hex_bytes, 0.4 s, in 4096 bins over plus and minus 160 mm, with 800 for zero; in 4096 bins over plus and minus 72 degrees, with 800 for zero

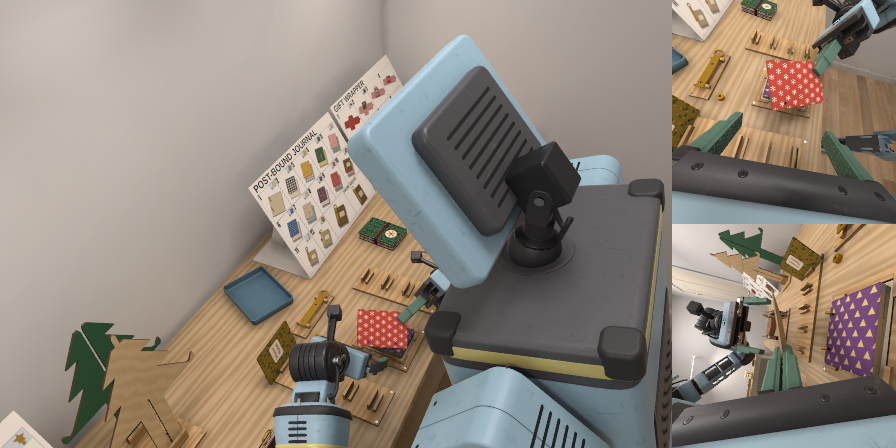R 79 945 805, -75 23 -62, -13 87 48, 1. L -26 926 702, 33 71 62, 89 -1 -46, 110. Base. Camera 1056, -5 64 77, 100 7 0

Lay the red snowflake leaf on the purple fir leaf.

80C9606BC7AC9ABA37FFD800800800800800800000800800800
